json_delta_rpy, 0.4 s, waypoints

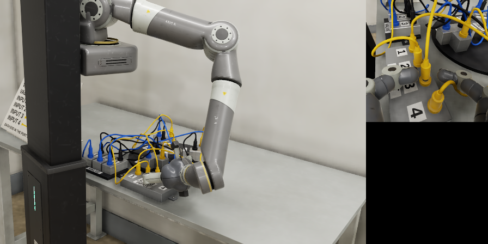R 179 -184 55, 8 93 -36, 100 -8 0, 26, tips 0 -24 158, 30 122 159, 0 25 160, -30 122 160. Base. Camera -588 -1224 636, 61 74 -30, 78 -62 6

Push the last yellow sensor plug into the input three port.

{"arm": {"position": {"x": -0.5, "y": 7.3, "z": 12.4}, "grip": 0.10, "thumb": {"thumb_x": 0.0, "thumb_y": 1.9, "thumb_z": -0.2}, "index": {"index_x": 0.0, "index_y": 2.5, "index_z": -2.4}, "middle": {"middle_x": 0.0, "middle_y": -5.7, "middle_z": -1.1}, "ring": {"ring_x": 0.0, "ring_y": 3.3, "ring_z": -2.3}}, "base": {"forward": 0.3, "left": 0.0, "turn_left": 0.0}}
